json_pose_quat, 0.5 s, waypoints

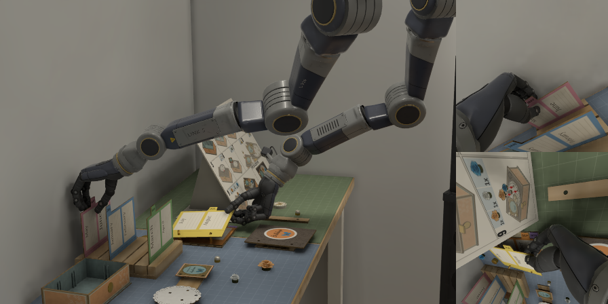R 551 -38 50, 46 86 -20, 1 -23 -97, 0, tips 16 39 124, 24 51 125, 7 51 125, -11 43 56, -22 42 51. L 695 300 137, 27 10 -96, -89 -34 -29, 13, tips 15 -33 125, 21 -60 125, 4 -61 125, -12 -61 122, -28 -64 110. Base. Camera -597 1442 678, 60 -77 -24, -79 -61 -2
{"right": {"position": [0.551, -0.038, 0.050], "rotation": [0.603, -0.762, 0.143, -0.189], "gripper": 0.000, "thumb": [0.016, 0.039, 0.124], "index": [0.024, 0.051, 0.125], "middle": [0.007, 0.051, 0.125], "ring": [-0.011, 0.043, 0.056], "little": [-0.022, 0.042, 0.051]}, "left": {"position": [0.695, 0.300, 0.137], "rotation": [0.121, -0.813, 0.563, -0.085], "gripper": 0.013, "thumb": [0.015, -0.033, 0.125], "index": [0.021, -0.060, 0.125], "middle": [0.004, -0.061, 0.125], "ring": [-0.012, -0.061, 0.122], "little": [-0.028, -0.064, 0.110]}, "base": [0.000, 0.000, 0.000]}

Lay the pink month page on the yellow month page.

{"right": {"position": [0.551, -0.038, 0.044], "rotation": [0.574, -0.785, 0.145, -0.180], "gripper": 0.001, "thumb": [0.018, 0.058, 0.117], "index": [0.021, 0.042, 0.122], "middle": [0.005, 0.042, 0.120], "ring": [-0.010, 0.042, 0.056], "little": [-0.022, 0.042, 0.050]}, "left": {"position": [0.695, 0.300, 0.135], "gripper": 0.001, "thumb": [0.015, -0.040, 0.125], "index": [0.021, -0.056, 0.125], "middle": [0.004, -0.056, 0.125], "ring": [-0.012, -0.056, 0.122], "little": [-0.028, -0.058, 0.110]}}
